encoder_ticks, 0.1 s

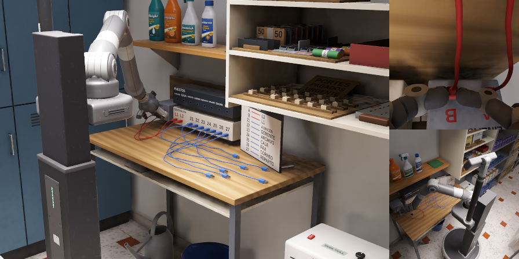R joints -45 63 -4 88 66 -26 -108, 682 443 859, 70 16 -70, -13 99 10, 8, tips 0 -18 157, 30 95 176, 0 12 160, -30 95 176. Torso joints 851. Camera -932 -1673 1544, 63 72 -27, 75 -66 0
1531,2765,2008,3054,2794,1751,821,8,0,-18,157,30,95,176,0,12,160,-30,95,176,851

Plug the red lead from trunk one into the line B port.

1529,2775,1996,3031,2808,1764,797,0,0,-8,152,30,95,177,0,-5,150,-30,95,176,851
